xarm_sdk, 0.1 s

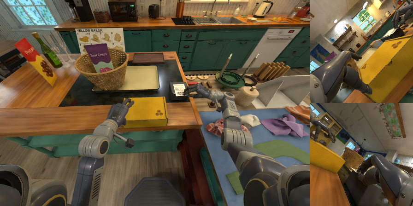R 612 -198 80, 25 81 -53, 15 50 85, 0, tips 15 41 123, 23 53 125, 6 54 126, -9 40 61, -21 40 55. L 441 138 115, 59 -4 -81, -77 27 -58, 96, tips 15 12 123, 24 -104 125, 6 -106 125, -10 -40 66, -21 -39 60. Base. Head 0 49. Camera 111 0 578, 65 0 -76, 0 -100 0
right.set_servo_cartesian([611.6, -198.3, 80.0, 121.8, 0.0, 163.2])
right.set_gripper_position(0)
right.move_thumb(14.7, 41.1, 123.4)
right.move_index(23.4, 52.5, 124.6)
right.move_middle(6.0, 54.5, 125.6)
right.move_ring(-9.5, 40.2, 61.0)
right.move_little(-20.9, 39.7, 55.0)
left.set_servo_cartesian([440.6, 138.4, 115.2, -144.5, 7.2, -104.2])
left.set_gripper_position(850)
left.move_thumb(14.9, 12.1, 122.9)
left.move_index(23.9, -104.4, 124.8)
left.move_middle(6.1, -106.4, 125.4)
left.move_ring(-9.8, -40.1, 65.7)
left.move_little(-21.4, -39.1, 59.8)
base.move(0.0, 0.0, 0.0)
head.move(0.0, 49.3)

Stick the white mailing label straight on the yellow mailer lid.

right.set_servo_cartesian([601.2, -199.6, 89.5, 121.9, -0.2, 163.2])
right.set_gripper_position(2)
right.move_thumb(16.5, 50.1, 119.9)
right.move_index(22.3, 47.9, 122.5)
right.move_middle(5.2, 45.5, 121.8)
right.move_ring(-9.5, 40.2, 58.3)
right.move_little(-20.8, 39.9, 53.5)
left.set_servo_cartesian([440.8, 138.4, 115.3, -144.5, 7.2, -104.2])
left.move_thumb(14.9, 12.2, 122.8)
left.move_index(23.9, -104.9, 124.7)
left.move_middle(6.1, -106.6, 125.4)
left.move_little(-21.1, -39.1, 59.9)
head.move(-0.1, 49.3)
